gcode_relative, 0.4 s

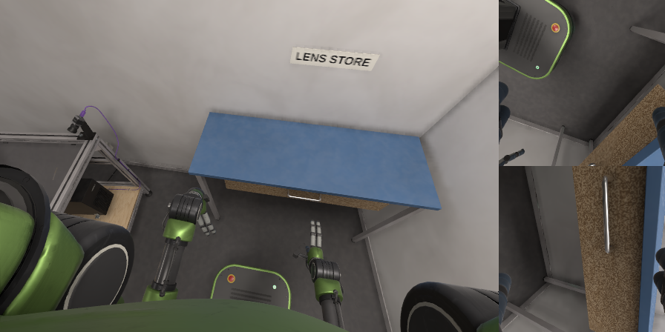R 345 -217 797, 85 1 -52, 52 0 85, 126, tips 0 -75 146, 12 74 147, -12 74 147. L 326 214 948, 0 -14 -99, 90 42 -6, 126, tips 0 75 145, 12 -74 147, -12 -74 147. Base. Camera 97 11 1730, 51 9 -86, 17 -99 0

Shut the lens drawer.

M2
